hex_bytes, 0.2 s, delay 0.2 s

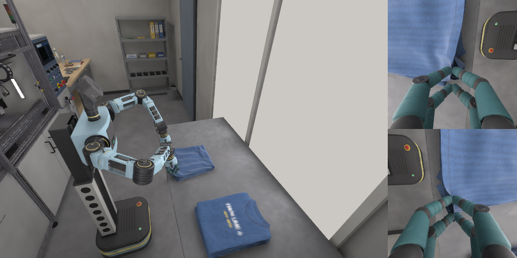R -136 923 851, 13 99 4, 95 -13 28, 0, tips 19 -7 131, 19 6 132, -19 8 133, -19 -3 131. L -205 924 1092, 13 99 3, -95 13 -27, 0, tips 18 6 132, 19 -9 132, -19 -5 131, -19 4 132. Base. Camera 1810, 0 56 83, 100 -1 0

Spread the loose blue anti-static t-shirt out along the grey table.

80280D7F3800800800FFC8008008008008008008008008008008008007FF7F37F57FA7F5804FFF800800800800800800800800800800800800800800800
